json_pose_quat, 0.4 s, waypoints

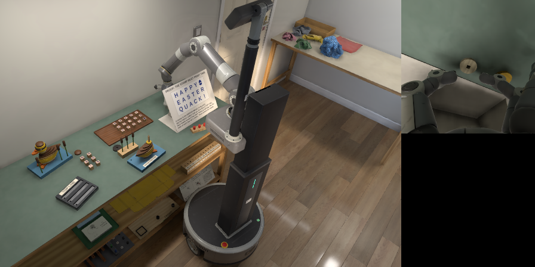R 671 38 856, -8 -10 -99, 59 -80 3, 42, tips 0 -33 158, 30 124 157, 0 32 160, -30 124 157. Base. Camera -804 1063 2202, 55 -50 -67, -62 -78 8
{"arm": {"position": [0.671, 0.038, 0.856], "rotation": [0.034, 0.948, 0.312, -0.053], "gripper": 0.042, "thumb": [0.000, -0.033, 0.158], "index": [0.030, 0.124, 0.157], "middle": [0.000, 0.032, 0.160], "ring": [-0.030, 0.124, 0.157]}, "base": [0.000, 0.000, 0.000]}

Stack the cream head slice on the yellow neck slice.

{"arm": {"position": [0.672, 0.038, 0.830], "rotation": [0.034, 0.948, 0.311, -0.053], "thumb": [0.000, -0.034, 0.158], "index": [0.030, 0.124, 0.158]}}
